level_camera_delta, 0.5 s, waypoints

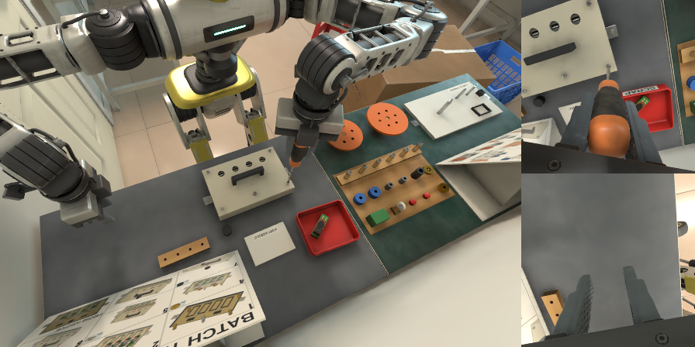R -308 538 191, 0 100 0, -40 0 91, 32. L 99 442 296, 0 100 -1, 99 0 -11, 29. Base. Camera 1451, 4 88 48, 100 -5 0

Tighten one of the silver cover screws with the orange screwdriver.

R500500500 L502500501500364500473 B500500500
